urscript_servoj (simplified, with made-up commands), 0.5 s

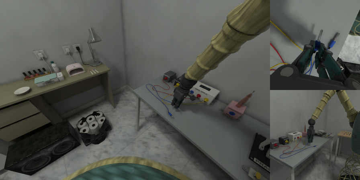R joints 145 -6 8 115 5 -27 135, 671 -107 63, 4 5 -100, -77 64 0, 12. Torso joints 547. Base. Camera 130 27 604, 72 24 -65, 32 -95 0
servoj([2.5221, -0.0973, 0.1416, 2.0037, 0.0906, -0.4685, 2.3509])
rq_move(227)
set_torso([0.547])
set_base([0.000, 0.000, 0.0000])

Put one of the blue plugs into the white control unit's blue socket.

servoj([2.4921, 0.2457, 0.2468, 2.0087, -0.2071, -0.3210, 1.8932])
rq_move(255)
set_torso([0.548])
set_base([0.000, 0.000, 0.0003])
